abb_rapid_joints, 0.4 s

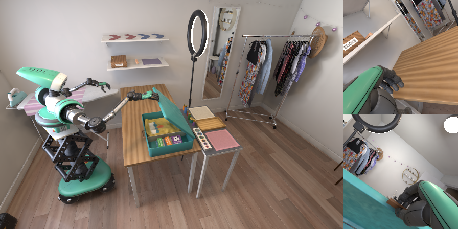R joints 69 86 -47 94 26 -49 60, 587 -606 1200, 58 -40 -71, 58 -41 70, 2, tips 16 48 123, 21 64 125, 4 65 125, -13 65 122, -28 64 109. L joints 59 43 -44 117 29 -82 49, 570 147 1046, 31 -2 -95, -95 3 -31, 44, tips 15 -17 124, 21 -76 125, 4 -77 125, -13 -77 121, -27 -79 109. Torso joints 259. Base. Camera -277 -1449 1895, 65 50 -58, 62 -78 2
T_ROB_R: MoveAbsJ [68.6,85.7,-46.5,94.4,26.2,-49.0,60.2], vmax, fine, tool0;
T_ROB_R: g_MoveTo 1.9;
T_ROB_R: Set_thumb [15.9,47.8,122.8];
T_ROB_R: Set_index [21.1,64.1,125.0];
T_ROB_R: Set_middle [3.8,65.2,124.9];
T_ROB_R: Set_ring [-12.8,64.7,122.0];
T_ROB_R: Set_little [-27.8,64.1,108.7];
T_ROB_L: MoveAbsJ [58.7,43.4,-43.7,117.3,29.1,-82.0,49.1], vmax, fine, tool0;
T_ROB_L: g_MoveTo 44.2;
T_ROB_L: Set_thumb [15.0,-17.3,124.1];
T_ROB_L: Set_index [21.0,-76.2,125.1];
T_ROB_L: Set_middle [3.7,-76.7,125.1];
T_ROB_L: Set_ring [-12.6,-76.7,121.4];
T_ROB_L: Set_little [-27.5,-78.7,109.3];
Set_torso [259.2];
Set_base [0.0,0.0,0.0];

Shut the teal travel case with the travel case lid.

T_ROB_R: MoveAbsJ [61.2,96.9,-53.3,108.5,11.0,-48.1,85.6], vmax, fine, tool0;
T_ROB_R: g_MoveTo 0.0;
T_ROB_R: Set_thumb [18.4,59.7,117.7];
T_ROB_R: Set_index [20.1,57.8,123.0];
T_ROB_R: Set_middle [3.9,63.7,124.0];
T_ROB_R: Set_ring [-12.8,62.4,120.8];
T_ROB_R: Set_little [-27.7,64.0,108.7];
T_ROB_L: MoveAbsJ [58.7,43.3,-43.7,117.2,29.1,-82.0,49.0], vmax, fine, tool0;
T_ROB_L: g_MoveTo 44.4;
T_ROB_L: Set_thumb [15.4,-17.8,124.2];
T_ROB_L: Set_index [21.0,-76.1,125.1];
T_ROB_L: Set_ring [-12.6,-77.2,121.4];
T_ROB_L: Set_little [-27.4,-78.9,109.3];
Set_base [-0.1,0.0,0.0];
